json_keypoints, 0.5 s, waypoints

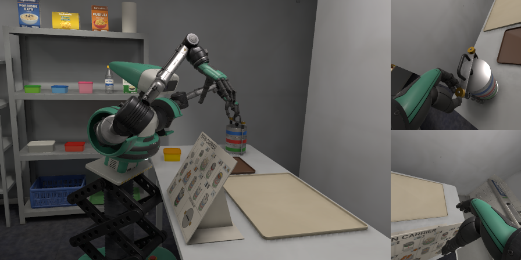R 494 -135 1170, 0 0 -100, 100 0 0, 96, tips 15 -12 123, 21 106 124, 4 106 125, -13 107 122, -28 104 102. L 284 775 963, 1 0 -100, -100 5 -1, 17, tips 13 -31 123, 24 -66 125, 6 -60 124, -10 -43 56, -22 -42 51. Base. Camera 866 -1206 1312, -38 90 -21, 92 39 3
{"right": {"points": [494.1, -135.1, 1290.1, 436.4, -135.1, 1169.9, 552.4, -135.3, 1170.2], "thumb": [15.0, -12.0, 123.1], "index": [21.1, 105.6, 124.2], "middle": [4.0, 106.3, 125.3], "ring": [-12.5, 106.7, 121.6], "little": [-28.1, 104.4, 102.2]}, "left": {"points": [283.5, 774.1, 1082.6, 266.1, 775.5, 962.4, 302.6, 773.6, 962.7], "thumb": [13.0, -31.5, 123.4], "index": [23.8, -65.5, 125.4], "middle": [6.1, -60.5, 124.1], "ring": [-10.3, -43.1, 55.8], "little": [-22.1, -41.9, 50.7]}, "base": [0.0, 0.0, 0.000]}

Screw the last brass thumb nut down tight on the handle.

{"right": {"points": [494.2, -136.3, 1289.9, 436.4, -136.2, 1169.8, 552.4, -136.4, 1170.0]}, "left": {"points": [284.7, 770.9, 1082.8, 274.8, 772.2, 962.8, 294.7, 770.1, 962.8], "thumb": [17.8, -55.4, 115.1], "index": [21.7, -45.6, 119.1], "middle": [6.2, -54.2, 122.2], "ring": [-10.4, -43.4, 55.7], "little": [-21.6, -41.9, 50.6]}, "base": [-0.1, 0.0, 0.000]}
